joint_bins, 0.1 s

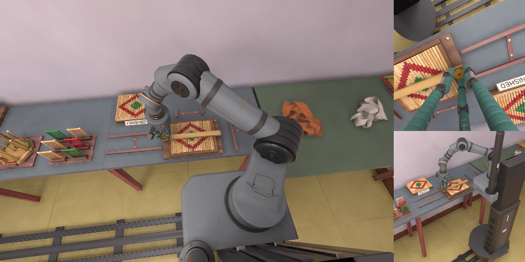R joints 30 -86 63 83 -10 41 26, 439 277 59, 0 0 -100, -34 94 0, 28. Torso joints 782. Base. Head -6 61. Camera 4 161 863, 48 -5 -87, -11 -99 0

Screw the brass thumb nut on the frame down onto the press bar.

129 127 129 127 128 129 168 53 128 128 128 128 128 128
